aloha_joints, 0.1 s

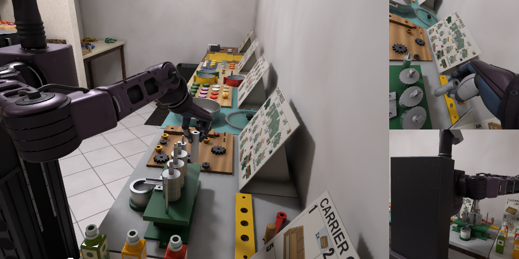R joints 95 43 -89 113 75 -61 34, 496 -45 1077, 1 0 -100, 76 65 1, 13, tips 12 26 104, 20 52 105, 5 51 105, -9 36 47, -18 35 43. Torso joints 703. Base. Camera 582 -682 1408, -12 89 -43, 99 15 2
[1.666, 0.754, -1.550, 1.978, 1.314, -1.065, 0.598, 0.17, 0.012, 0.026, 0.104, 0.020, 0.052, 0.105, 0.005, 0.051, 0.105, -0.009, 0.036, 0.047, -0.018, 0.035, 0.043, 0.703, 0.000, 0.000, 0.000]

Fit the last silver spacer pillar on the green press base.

[1.715, 0.943, -1.505, 2.082, 1.474, -1.092, 0.443, 0.00, 0.014, 0.041, 0.099, 0.019, 0.043, 0.103, 0.004, 0.046, 0.102, -0.009, 0.035, 0.047, -0.018, 0.035, 0.043, 0.704, 0.000, 0.000, 0.000]
